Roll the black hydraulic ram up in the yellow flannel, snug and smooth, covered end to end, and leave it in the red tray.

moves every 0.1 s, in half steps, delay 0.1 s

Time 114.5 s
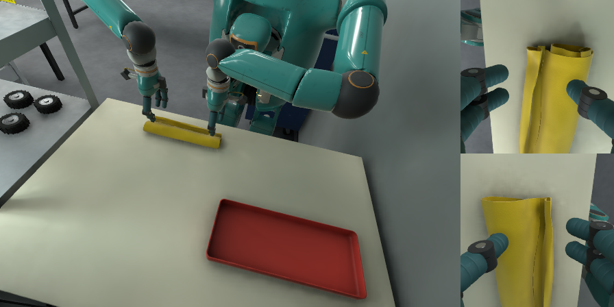C551 R456623390502600505520494598053t500465646i512534647m488534647e406544440 L503623380500600505481505402053t500536646i512466646m488466647e568560342

R510498451486500501500 L470498461485500505500m500499500
R510496451484500500500 L470496461485500505500
R513496451483500501500 L468496460485500505500
R513498451483500501500 L468498460485500505500
R514498449483500501500 L469498463485500505500
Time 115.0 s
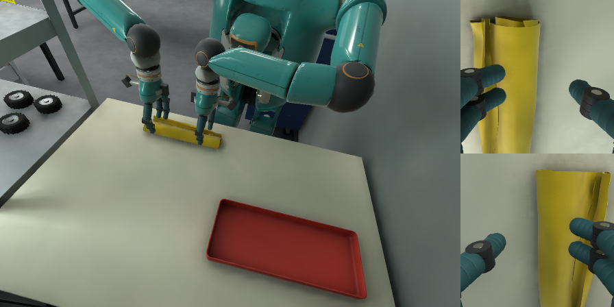C551 R459622376500600491520509598056t500463646i512536647m488536647e408546435 L494623369496600491481491402056t500537645i512464646m488464647e564556343

R511498454486500501500e510500479 L470498464486500504500
R506498471492500501500 L483498477492500503500
L495498493
L500500500
hold
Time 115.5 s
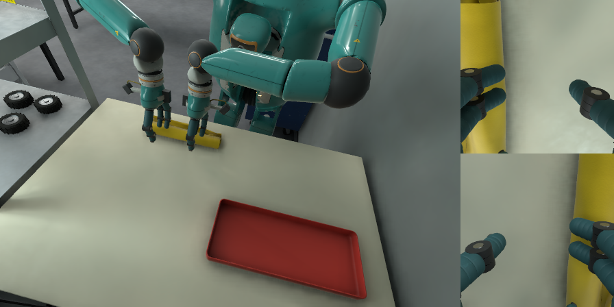C551 R461621368500598483520517597056t500463646i512536647m488536647e410546430 L489622362493598484481483403056t500537645i512464646m488464647e561555344

R500502503t500497500i500503500m500502500 Lt500502500i500497500m500497500
R499508510 L503506505
R499512517t500496500i500504500m500504500 L508512512t500504500i500496500m500496500
R499512520t500496500i500504500m500504500 L508514518t500504500i500496500m500496500
R502512520503500500500t500496500m500504500 L504510520503500500500t500504500i500496500
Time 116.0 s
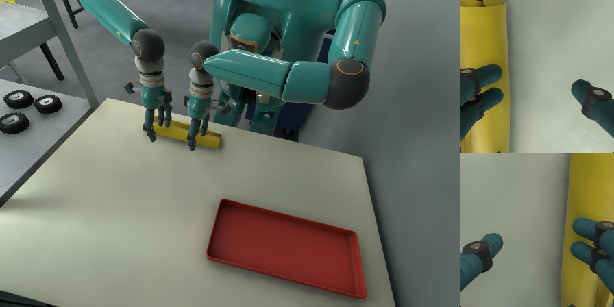C551 R461623370500598483519517597062t500460646i512539647m488539647e409547432 L490624364493598484481483403062t500540645i512461646m488461647e561556344

R504514520t500496500i500504500m500505500 L503512518t500505500i500495500m500496500
R504516517503500500500t500496500i500504500 L504516517504500498500m500496500
R503520515504500498500t500495500i500505500m500505500 L504520514504500498500t500505500i500495500m500495500
R502522513504500498500 L504524511503500500500m500496500
R501522508503500500500t500495500i500505500m500506500 L502524510503500500500t500505500i500495500m500494500
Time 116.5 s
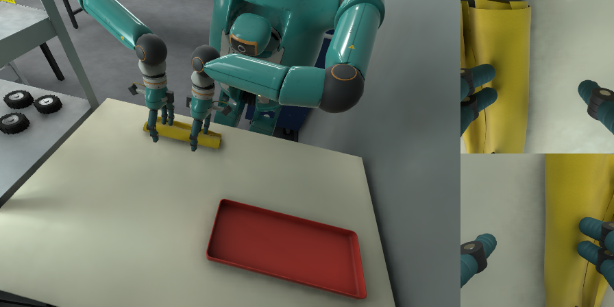C551 R462628375501599486520514597074t500454646i512545647m488545647e409549433 L491628369494599487481486403074t500546646i512455646m488455647e561559345

R500520506503500500500i500504500m500504500 L502520507504500498500m500496500
R502518507504500498500t500495500i500507500m500506500 L500514506506500500500t500505500i500494500m500495500
R502514507504500498500m500503500 L502512507t500503500i500497500m500497500
R502506510t500495500i500505500m500505500 L502506510t500505500i500495500m500495500
R504502514 L503504515
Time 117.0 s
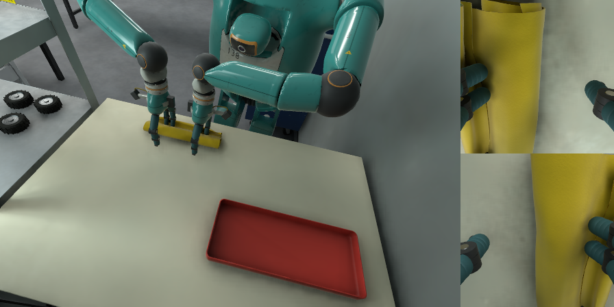C551 R462632377502599489520511597087t500448646i512553647m488551647e409552433 L492633371494599490481489402085t500552646i512449646m488449647e561562345

R504502520i500501500 L504502520
R505502522 L506502521
R503500521 L505500522
R503500521 L505500522
R505500522 L504500520i500499500
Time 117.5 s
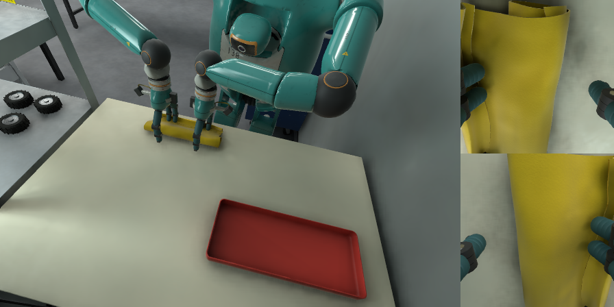C551 R463632383501599489520511597092t500445646i512554647m488554647e408552436 L493633376494599490481489402091t500555646i512447646m488446647e560563346

R504500520 L504500520
R504500511
R500500503 L500502503
hold
hold
L500500500
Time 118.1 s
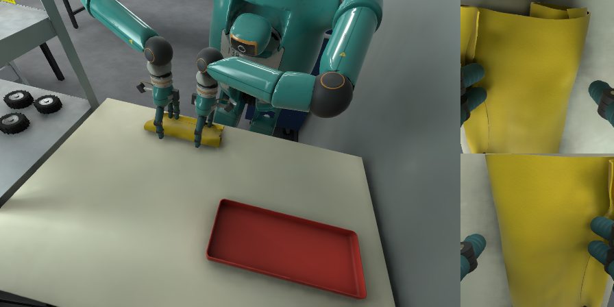C551 R464633386502599489520511597092t500445646i512554647m488554647e407552438 L493633379494599490481489402092t500555646i512446647m488446647e559564347

R500492500 L500490500t500493500i500507500m500507500
R500470500502500501500 L499466502503500500500t500488500i500512500m500512500e497474495
R497450500503500500500 L494450500504500498500i500512500m500512500
R490444499504500498500 L483458499505500497500t500492500i500511500m500511500
R476448498506500500500 L473478498508500497500i500505500m500505500
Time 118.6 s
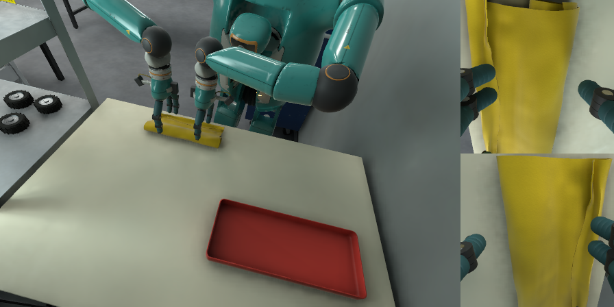C551 R463623386502600490520509598092t500445646i512554647m488554647e406546439 L492625380496600493481492402068t500544646i512459647m488458647e558559346

R456450494507500501500 L463490497508500497500t500496500i500504500m500505500
R440450491507500501500 L457496495508500497500t500505500i500501500m500501500
R434450488507500501500 L456498496510500495500t500499500i500506500m500506500
R433450490509500502500 L456498496510500495500t500499500i500501500m500501500
R434450491507500501500 L456498496508500497500t500492499i500503499m500504499
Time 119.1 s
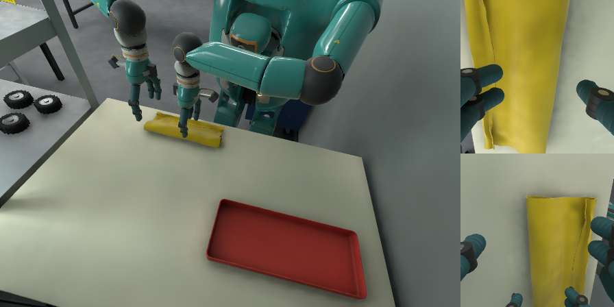C551 R449611384501600496520503598092t500445646i512554647m488554647e404537444 L482623379499600501481501402062t500543646i512464647m488464647e551558349

R446458493506500502500 L463498494507500498500t500499500i500499500m500499500
R471478497 L480500499t500498500
Lt500499500
R500500500500500500500
L501500498t500499500
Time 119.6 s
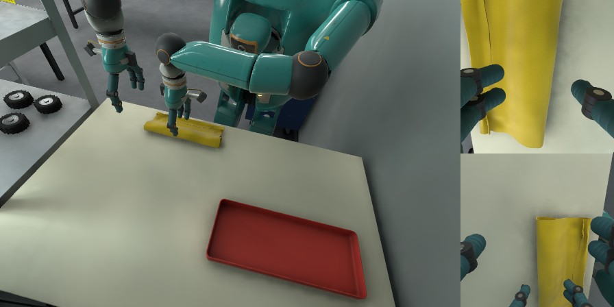C551 R440604383500600500519500598092t500445646i512554647m488554647e404533447 L475623378501600505481505402058t500538645i512463647m488464647e545558353

hold
hold
L503518503
L505534504
L502540504
L499536502
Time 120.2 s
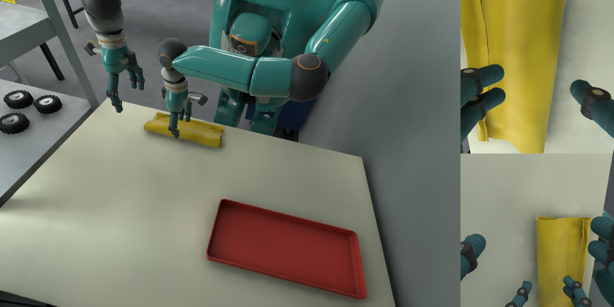C551 R440604383500600500520500598092t500445646i512554647m488554647e404533448 L476627379501600505481505402057t500538645i512463647m488464647e546560353

L500532500
L500524500
L500518500
L500514500
L500508500
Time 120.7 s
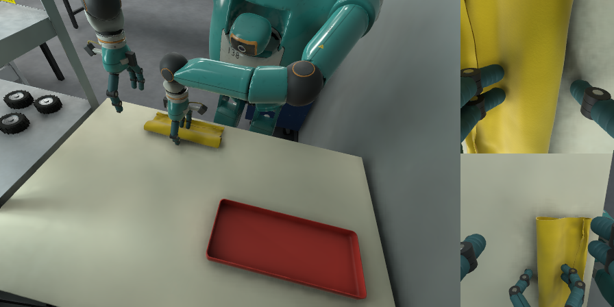C551 R440604383500600500519500598092t500445646i512554647m488554647e404533448 L476635379501600505481505402057t500538645i512463647m488464647e546564355

hold
Lt500492500i500508500m500508500
Lt500488500i500512500m500512500
Li500512500m500512500
Lt500488500i500512500m500512500
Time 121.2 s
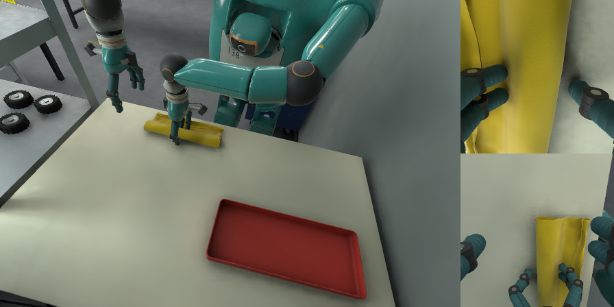C551 R440604383500600500520500598092t500445646i512554647m488554647e404533447 L476635378500600504481504402049t500535645i512469647m488469647e546564355

Lt500488500i500511500m500511500
Lt500489500i500505500m500506500
Lt500495500i500505500m500506500
Lt500495500
Lt500495498i500505498m500505498
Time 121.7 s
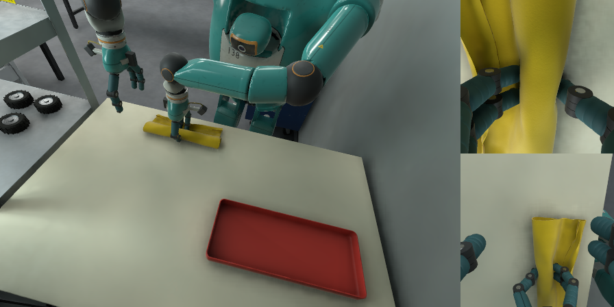C551 R440604383500600500520500598092t500445646i512554647m488554647e404533447 L476635378500600504481504402026t500523646i512480647m488480647e546564355

Lt500485495i500512496m500512496
Lt500477491i500518493m500518493
hold
hold
hold
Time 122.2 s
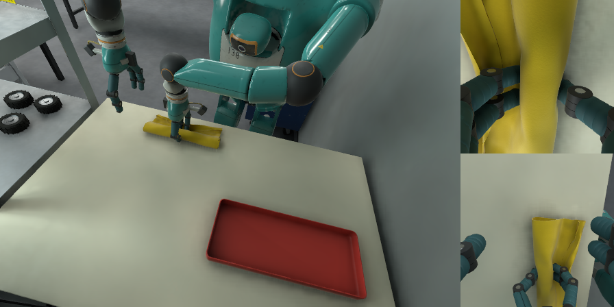C551 R440604383500600500520500598092t500445646i512554647m488554647e404533448 L476635378500600504481504402024t500522645i512482647m488481647e546564355

L502504501
L502500501i500516494
L502494501
L501486498501500498500t500478491
L500480497t500479492m500516494
L500478497i500515494
L498482499
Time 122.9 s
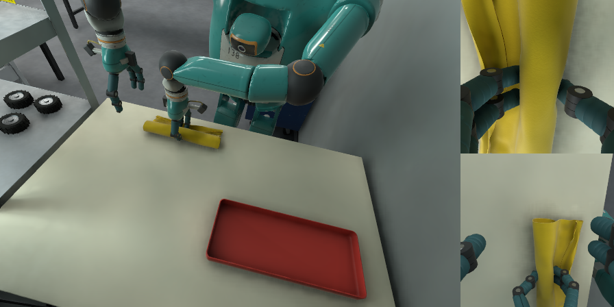C551 R440604383500600500520500598092t500445646i512554647m488554647e404533448 L476633378501600505481505402023t500522645i512482647m488481647e546563354

hold
L500498500
L500498500
hold
hold
hold
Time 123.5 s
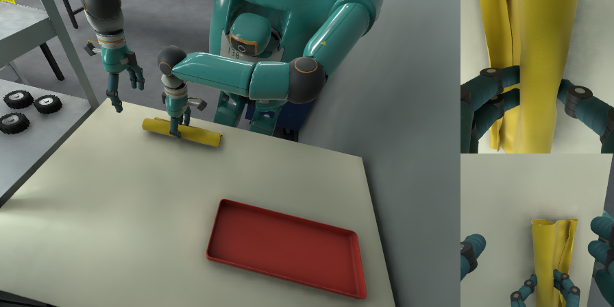C551 R440604383500600500520500598092t500445646i512554647m488554647e404533448 L476630378501600505481505402023t500522646i512482646m488481647e546562354

L505476494
L512452486
L513442482497500500500
L513446482
L519454477
